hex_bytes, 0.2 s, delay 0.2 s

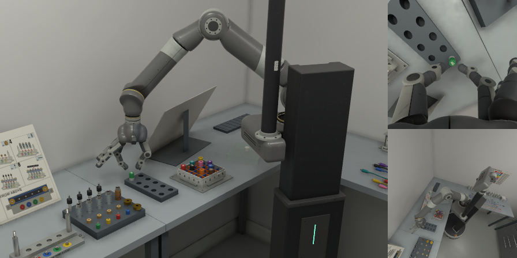R -233 888 1846, -5 100 -1, -99 -5 -12, 26, tips 0 -26 176, 30 124 157, 0 24 178, -30 125 157. Camera 976, 0 37 93, 100 -1 0

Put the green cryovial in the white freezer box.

7FB80380D7FF7FF7F3D3A800800800800800800800800800800800800
